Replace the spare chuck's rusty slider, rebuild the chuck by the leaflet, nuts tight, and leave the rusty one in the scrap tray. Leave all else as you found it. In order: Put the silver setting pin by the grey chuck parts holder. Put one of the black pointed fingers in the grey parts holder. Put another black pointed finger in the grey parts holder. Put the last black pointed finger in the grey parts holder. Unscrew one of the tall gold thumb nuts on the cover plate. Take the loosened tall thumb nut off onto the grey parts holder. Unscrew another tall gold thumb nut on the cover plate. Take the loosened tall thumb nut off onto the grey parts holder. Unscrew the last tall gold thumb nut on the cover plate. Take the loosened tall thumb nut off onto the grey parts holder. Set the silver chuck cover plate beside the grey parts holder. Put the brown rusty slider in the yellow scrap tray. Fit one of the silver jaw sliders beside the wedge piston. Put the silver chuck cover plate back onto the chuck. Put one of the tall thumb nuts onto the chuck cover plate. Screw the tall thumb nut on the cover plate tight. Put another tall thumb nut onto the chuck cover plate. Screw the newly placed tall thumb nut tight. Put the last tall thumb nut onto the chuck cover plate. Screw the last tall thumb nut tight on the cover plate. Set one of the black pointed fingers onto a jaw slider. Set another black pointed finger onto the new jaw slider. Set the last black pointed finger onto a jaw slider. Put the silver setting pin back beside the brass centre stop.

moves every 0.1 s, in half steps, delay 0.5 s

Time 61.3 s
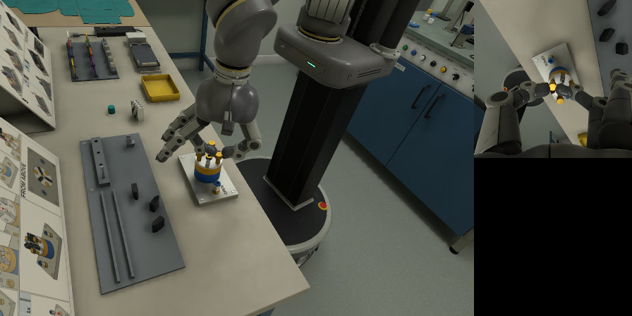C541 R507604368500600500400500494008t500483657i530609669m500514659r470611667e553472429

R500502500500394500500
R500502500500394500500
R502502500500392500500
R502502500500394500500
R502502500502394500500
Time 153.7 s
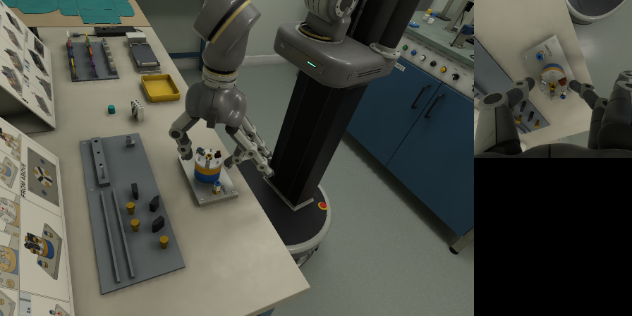C541 R502608371500600500599500490067t500453676i530620661m500543678r470625657e516480449

hold
Rt500505500m500495500
hold
Rt500505500
Rt500505500m500495500
Rt500505500m500495500
Rt500505500
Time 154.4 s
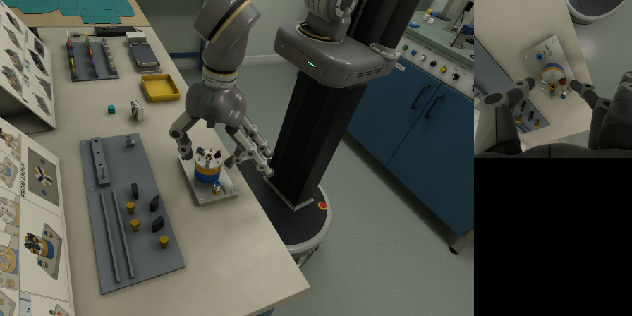C541 R502608371500600500599500490067t500453676i530624657m500544678r470625657e516480449

Rt500501500m500499500
Rt500503499i500497502m500494499r500498502
Rt500505499i500493506m500490498r500493506
Ri500493506r500492506
R500490500t500506499i500492506m500490498r500492507
R500472500i500492506r500492506
R500458500i500492506r500492506
R498456500i500492505r500492505
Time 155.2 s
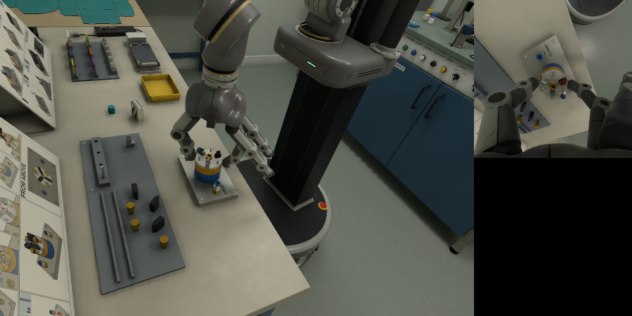C541 R502608371500600500599500490055t500460676i530624657m500538678r470625657e516480449

R482462499i500492505r500492505
R456472499i500492505r500492505
R428482499i500492505r500492505
R406492499
R396500500
